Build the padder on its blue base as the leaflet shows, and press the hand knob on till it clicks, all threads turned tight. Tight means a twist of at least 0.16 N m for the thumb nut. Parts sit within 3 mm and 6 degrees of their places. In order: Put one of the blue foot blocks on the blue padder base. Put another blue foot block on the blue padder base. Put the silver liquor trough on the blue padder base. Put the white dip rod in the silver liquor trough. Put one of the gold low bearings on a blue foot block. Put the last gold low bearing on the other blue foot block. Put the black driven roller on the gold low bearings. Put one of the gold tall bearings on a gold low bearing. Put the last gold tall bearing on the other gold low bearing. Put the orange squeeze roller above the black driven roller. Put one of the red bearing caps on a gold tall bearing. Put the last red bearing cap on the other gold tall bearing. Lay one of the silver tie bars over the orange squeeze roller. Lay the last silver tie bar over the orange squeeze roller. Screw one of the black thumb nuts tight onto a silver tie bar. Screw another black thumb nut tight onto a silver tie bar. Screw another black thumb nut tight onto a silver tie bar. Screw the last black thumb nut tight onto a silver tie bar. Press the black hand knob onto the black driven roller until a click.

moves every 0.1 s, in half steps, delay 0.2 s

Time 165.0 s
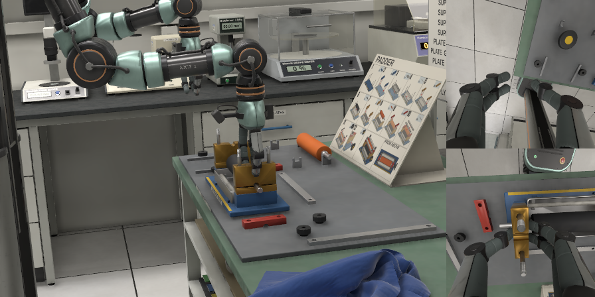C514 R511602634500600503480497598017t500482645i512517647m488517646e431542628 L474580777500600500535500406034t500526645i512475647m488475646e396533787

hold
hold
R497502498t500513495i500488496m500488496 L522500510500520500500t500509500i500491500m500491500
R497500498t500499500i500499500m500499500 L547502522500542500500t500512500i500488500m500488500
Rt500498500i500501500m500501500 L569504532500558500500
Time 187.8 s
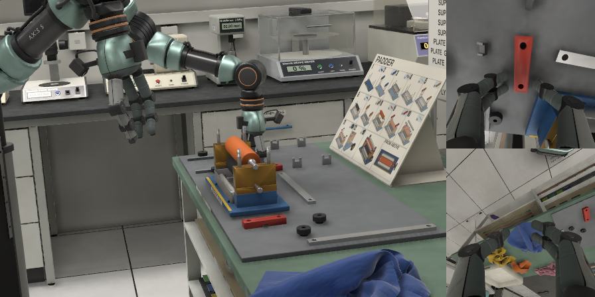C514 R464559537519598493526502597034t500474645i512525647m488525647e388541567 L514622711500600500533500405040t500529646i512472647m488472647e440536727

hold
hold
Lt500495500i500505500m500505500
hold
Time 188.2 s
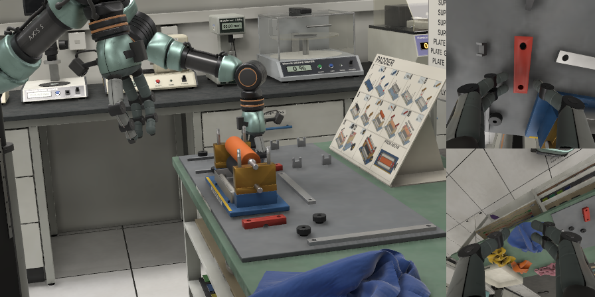C514 R464559537519598493526502597034t500474645i512525647m488525647e388541567 L514622711500600500533500405040t500529646i512472647m488472647e441536727

Lt500495500i500505500m500505500
Lt500495500i500505500m500505500
Lt500495500i500505500m500505500
Lt500495500i500505500m500505500
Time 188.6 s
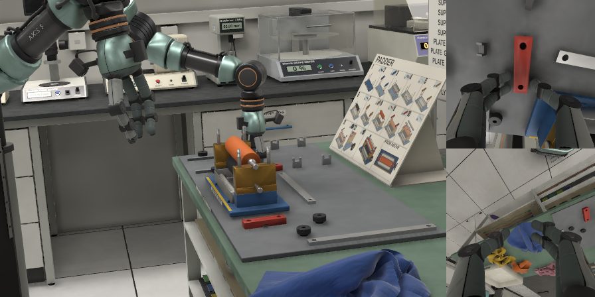C514 R463559537519598493526502597034t500474645i512525647m488525647e388541567 L514622711500600500533500405030t500524646i512477647m488477647e440536727

Lt500495500i500505500m500505500
Lt500499500i500505500m500505500
Lt500495498i500504499m500504499
Lt500484493i500512495m500512495
Lt500474488i500518492m500518492
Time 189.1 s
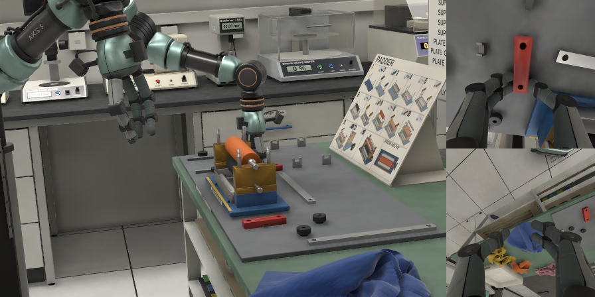C514 R463559537519598493526502597034t500474645i512525647m488525647e388541567 L514622711500600500533500405021t500520646i512482647m488482647e440536727

Lt500472486i500520491m500520491
L498492499i500520491m500520491
L498468499i500521491
L497438501
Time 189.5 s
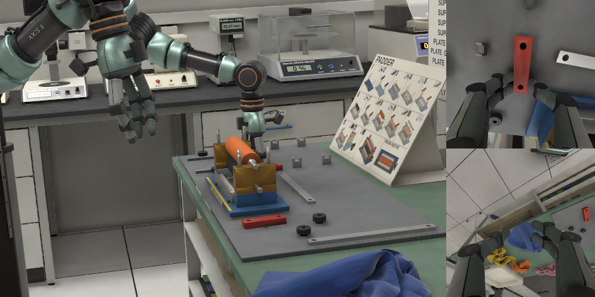C514 R464559537519598493526502597034t500474645i512525647m488525647e388541567 L514622711500600500533500405018t500518645i512483646m488483646e440536727

L497410501
L497394501
L497386501
L495390497500502500500
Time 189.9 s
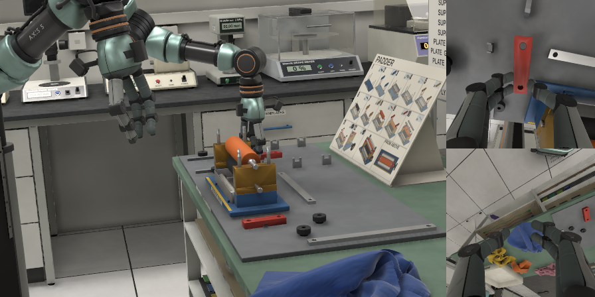C514 R464559537519598493526502597034t500474645i512525647m488525647e388541567 L514611711500600500533500405018t500518645i512483646m488483646e439534733

L484408489500504500500
L468426475500506500500
L443460454501512503500
L427486441499516502500
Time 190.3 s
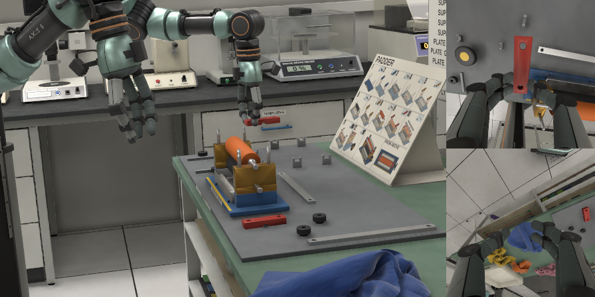C514 R464559537519598493526502597034t500474645i512525647m488525647e388541567 L513589710501600500531500405018t500518645i512483646m488483646e440526745

L429498442500514500500
L445502455500510500500
L468502475500506500500
hold
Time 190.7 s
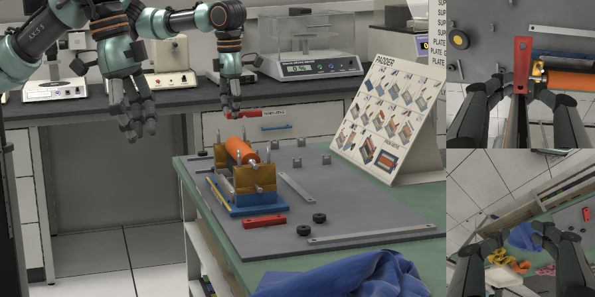C514 R463559537519598493526502597034t500474645i512525647m488525647e388541567 L499584698501600500521500402018t500518645i512483646m488483646e432530742

hold
hold
hold
hold
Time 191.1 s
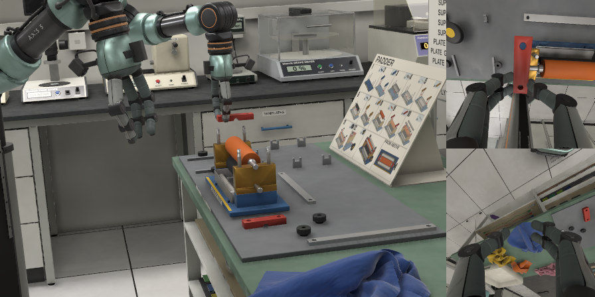C514 R463559537519598493526502597034t500474645i512525647m488525647e388541567 L496585696501600500520500402018t500518645i512483646m488483646e431531741

hold
hold
L491500483
L484502468503500499500
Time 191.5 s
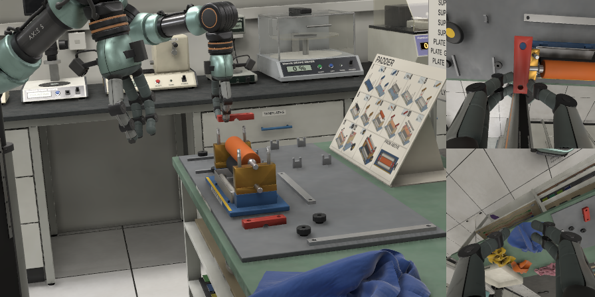C514 R463559537519598493526502597034t500474645i512525647m488525647e388541567 L496585696500600500520500402018t500518645i512483646m488483646e431531742

L480502461504500497500
L483504465504498497500
L488504480
L495506493503500499500
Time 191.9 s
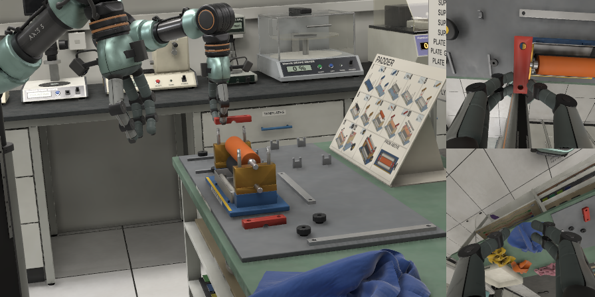C514 R464559537519598492526502597034t500474645i512525647m488525647e388541567 L494585691501600501520501402018t500518645i512483646m488483646e427536734

L499508502
L498508503500500500500
L499510502
L497510501
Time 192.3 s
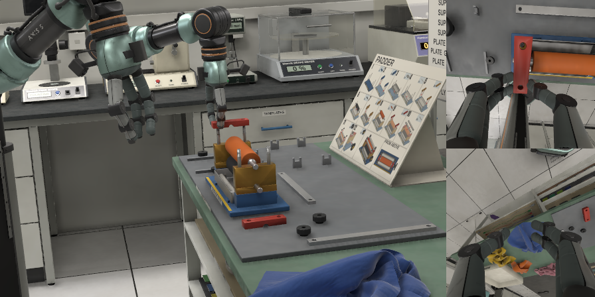C514 R463559537519598493526502597034t500474645i512525647m488525647e388541567 L493587688502600503520503402018t500518645i512483646m488483646e425539728

hold
hold
hold
L497516501
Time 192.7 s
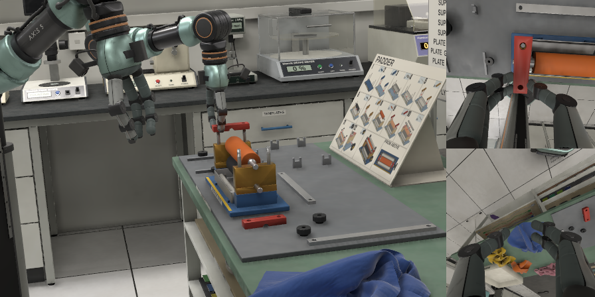C514 R463559537519598493526502597034t500474645i512525647m488525647e388541567 L493589689501600503520503402018t500518645i512483646m488483646e425539728

L497532501
L498532499
L497526501
L498518499
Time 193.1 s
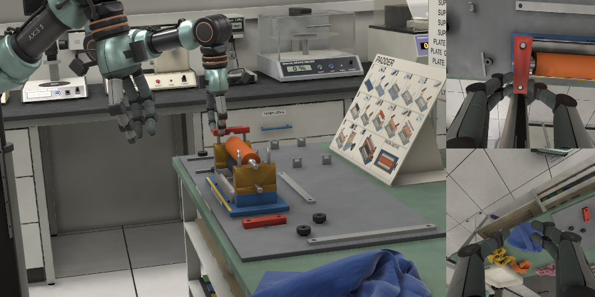C514 R463559537519598493526502597034t500474645i512525647m488525647e388541567 L493592689501600503520502402018t500518645i512483646m488483646e424540727

L497514501
hold
Lt500475488
hold
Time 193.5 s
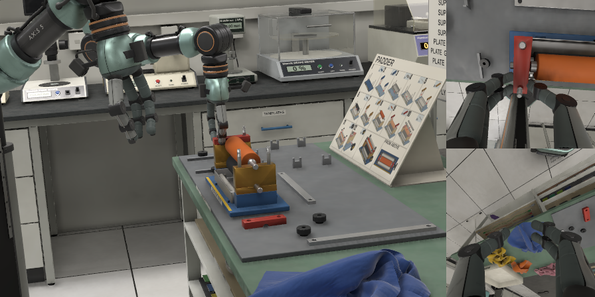C514 R464559537519598493526502597034t500474645i512525647m488525647e388541567 L493597688501600503520503402018t500517645i512483646m488483646e422541725

hold
R488504498500518500500t500497500i500503499m500503499 Lt500487495i500511496m500511496
R475508495502540501500 Lt500500499i500501500m500501500
R467514493502558501500i500502500m500502500 L497498501t500502500i500499500m500499500
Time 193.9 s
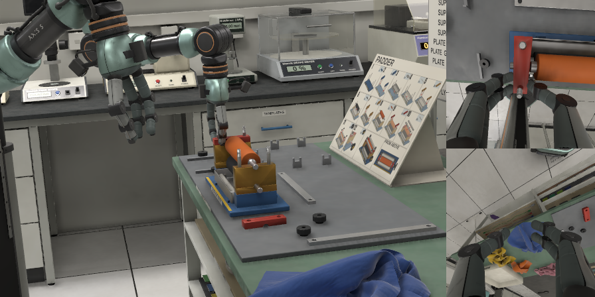C514 R463559537519598492527502596034t500474645i512525647m488525647e388541567 L493597689501600503520503402018t500518645i512483646m488483646e422541725

R465516489502568501500m500501500 L497494501t500503500i500498500m500498500
R463518488503570499500 L498476499t500503500i500496500m500496500
R463516488504572497500 L500456500t500504500i500494500m500495500
R463518488504574497500 L504438497t500504500i500495500
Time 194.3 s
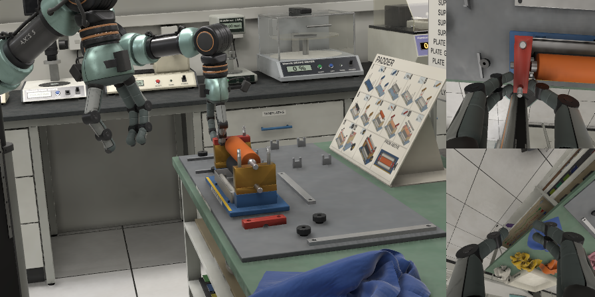C514 R457562535514598486565501576040t500471645i512528647m488528646e384542568 L493596689501600503520503402023t500521645i512481647m488481647e422541725

R463518488504574497500 L507430495497500501500i500497500
R461518487505574496500 L516440493496500503500
R461518487507574495500 L518458492496500503500
R458520488508574498500 L513478493496500503500
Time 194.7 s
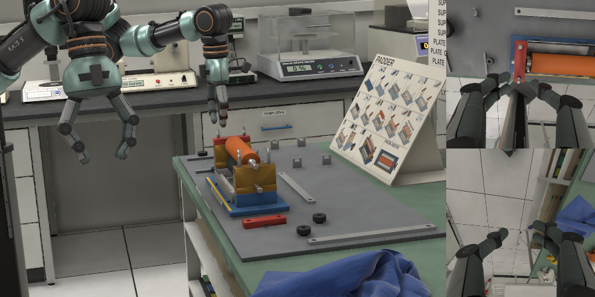C514 R449566532508598483595498532040t500471645i512528647m488528646e378543567 L494584688501600502520502402032t500525645i512476647m488476647e426539729

R456520489508574498500
R453520494510570499500
R447518496509572500500
R443518496510572503500
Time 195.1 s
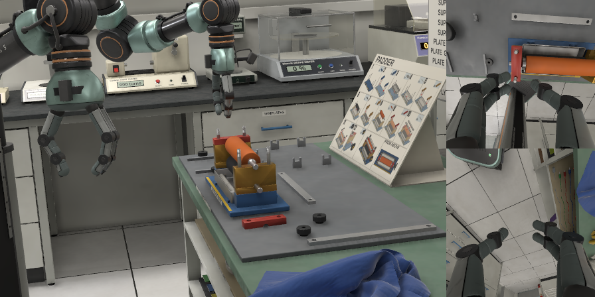C514 R439571529501599487596496473040t500471645i512528647m488528646e368541560 L497580687500600500520500402032t500525645i512476647m488476647e432538729

R441518495507570504500
R447518493505570503500
R451518493504572500500
R452518492504574497500
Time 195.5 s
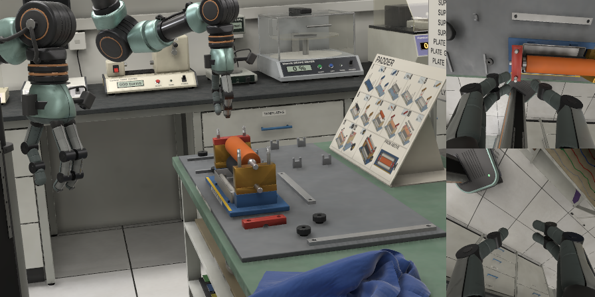C514 R429575529494600493575500433040t500471645i512528647m488528646e360538554 L497580687500600500520500402032t500525645i512476647m488476647e432538729

R453518490503576495500
R453518490501576494500
R452518492500576496500
R454518493500576496500
